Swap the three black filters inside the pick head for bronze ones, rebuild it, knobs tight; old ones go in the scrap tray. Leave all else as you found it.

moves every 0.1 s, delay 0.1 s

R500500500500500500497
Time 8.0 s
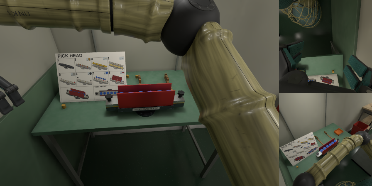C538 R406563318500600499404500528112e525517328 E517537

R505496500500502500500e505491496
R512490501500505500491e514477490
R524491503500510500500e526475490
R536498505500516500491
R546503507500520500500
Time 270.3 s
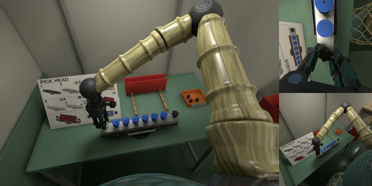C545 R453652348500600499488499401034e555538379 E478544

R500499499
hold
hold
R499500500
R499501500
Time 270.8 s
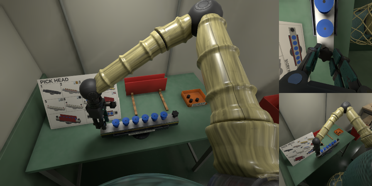C545 R453652348500600499488499401034e555538379 E478544

R499502501
R499503501
R500504500
R499505500501499501500
R499500500500500500500
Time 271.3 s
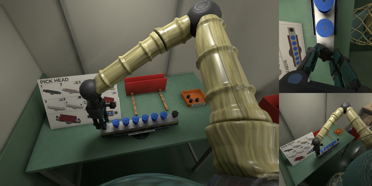C545 R452653348500600498488498401034e554539380 E478544

hold
R499500500500500500500
hold
hold
hold
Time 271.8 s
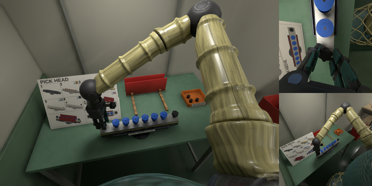C545 R452653348500600498488498401034e554539379 E478544

R499500501500521500500
R499500501500543500500
R499500501500550500500
R499500501500551500500
R499500501500552500500
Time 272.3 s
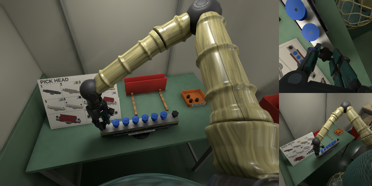C545 R452653348500600498426499432034e553536378 E478544

R499500501500552500500
R499500501500551500500
R499500501500551500500
R498500501500551500500
R498500501500551500500
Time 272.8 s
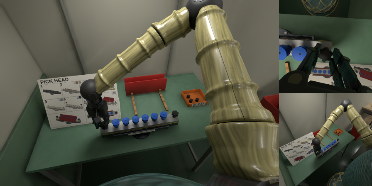C545 R452653348500600499403500523034e550530377 E478544

R498500501500551500500
R498500501500552500500
R498500501500552500500
R498500501500551500500
R498500501499551500500
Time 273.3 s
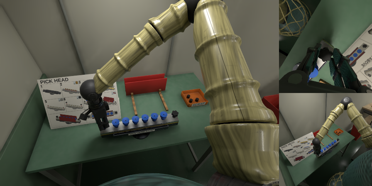C545 R453653348500600499465501594034e546524374 E478544

R498500501499551500500
R498500501499551500500
R498500501499551500500
R498500501499552500500
R498500501499552500500
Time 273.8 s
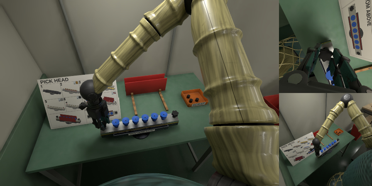C545 R453653348500600499558501582034e541516370 E478544

R498500501499552500500
R498500501500553500500
R498500501500554500500
R498500501500554500500
R498500501500555500500
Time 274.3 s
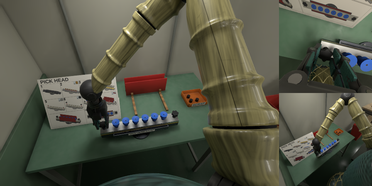C545 R453653348500600499600500494034e533507363 E478544

R498500501500556500500
R498500501500556500500
R499500501500553500500
R499499501500537500500
R498498501500518499500
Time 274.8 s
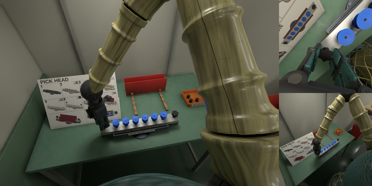C545 R453653349499600499554499416034e522497353 E478544

R499497501500507500500
hold
hold
R500500500
hold
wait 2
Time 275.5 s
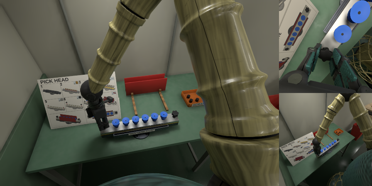C545 R453653348499600499549499413034e521496352 E478544

hold
hold
hold
hold
R500500500500500500517
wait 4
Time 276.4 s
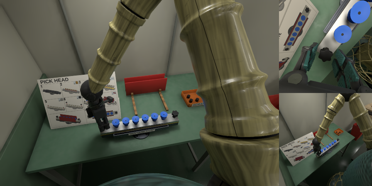C545 R453653349499600499549499413051e521496352 E478544

R499500500500485500500
R499500500500462500500
R500500501500449500500
R500500501500445500500
R499500500501445500500
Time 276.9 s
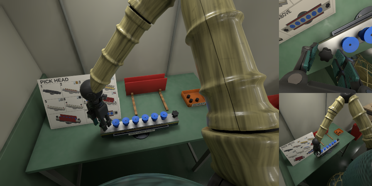C545 R452653348500600498594499465051e531505361 E478544

R499500499501446501500
R499500499500447501500
R500500500500447500500
R500500500500448500500
R500500499500449500500
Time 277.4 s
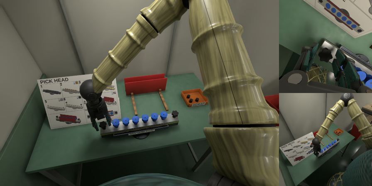C545 R452653348500600499578501563051e541516369 E478544

R500500500500449500500
R500500500500449500500
R500500500500450500500
R500501499500450500500
R499500500500449500500
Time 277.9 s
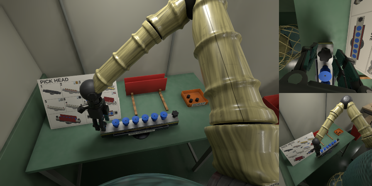C545 R453653348500600499492501600051e546524373 E478544

R499500500500449500500
R500500500500450501500
R500500500500450501500
R500500499500449500500
R500500499500449500500
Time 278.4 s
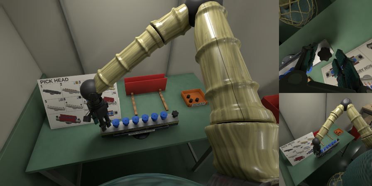C545 R452653348500600498412501548051e550530376 E478544

R499500500500450500500
R500500500500450500500
R500500500500449500500
R500500500500449500500
R500500499501450500500
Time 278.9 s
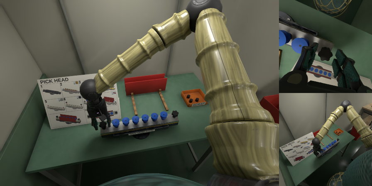C545 R452653348500600498411499454051e552535378 E478544

R500500499500451501500e505510503
R499500499500464500500
R500500500500481500460
R500500500500492500460
R500500500500498500460
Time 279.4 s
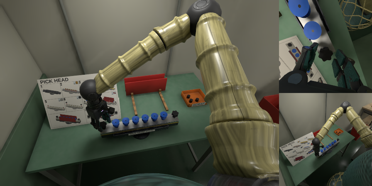C545 R452653348500600498449498414037e554538379 E478544

R500500500500500500462
R500500500500502500500
R500500500500518500500
R500500500500538500500
R500500500500548500500
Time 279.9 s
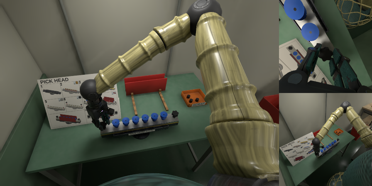C545 R452653348500600498427499432034e553536379 E478544

R500500500500551500500
R499500499500551499500
R499500499500550499500e496494498
R499500499500550500500
R499500499500551500500
